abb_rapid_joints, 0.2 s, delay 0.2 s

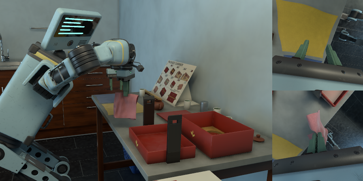R joints -9 124 60 114 117 -90 90, 448 -291 186, 1 0 -100, -63 -78 -1, 3. L joints 133 20 -81 100 101 -100 -8, 470 42 142, 0 1 -100, -100 0 0, 50. Torso joints 301. Base. Camera 141 -1481 479, 28 93 -22, 96 -29 1
T_ROB_R: MoveAbsJ [-8.5,123.8,59.7,113.9,116.8,-89.9,89.8], vmax, fine, tool0;
T_ROB_R: g_MoveTo 2.9;
T_ROB_L: MoveAbsJ [133.1,19.6,-81.3,100.2,100.8,-100.3,-7.5], vmax, fine, tool0;
T_ROB_L: g_MoveTo 50.3;
Set_torso [300.8];
Set_base [0.0,0.0,0.0];

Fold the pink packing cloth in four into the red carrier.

T_ROB_R: MoveAbsJ [-6.6,118.6,59.1,113.5,115.4,-94.2,99.2], vmax, fine, tool0;
T_ROB_R: g_MoveTo 1.9;
T_ROB_L: MoveAbsJ [133.0,19.6,-81.4,100.2,100.7,-100.2,-7.5], vmax, fine, tool0;
Set_torso [301.9];
